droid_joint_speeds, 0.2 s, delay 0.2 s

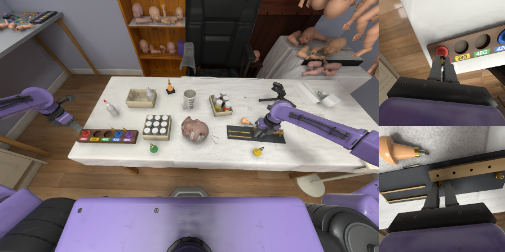R joints 95 74 63 104 -71 -81 -122, 456 -389 23, 0 0 -100, -9 -100 0, 18. L joints 144 63 0 80 -38 -70 162, 459 578 89, 0 0 -100, -46 -89 0, 11. Torso joints 699. Base. Head 0 58. Camera 120 -1 651, 53 0 -85, 0 -100 0

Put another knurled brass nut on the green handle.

[0.00, -0.01, 0.00, -0.01, 0.01, -0.01, 0.01, 1.00, -0.16, 0.28, 0.41, -0.03, -0.31, -0.22, -1.93, 1.00, -0.001, 0.000, 0.000, 0.00, 0.00, 0.00]
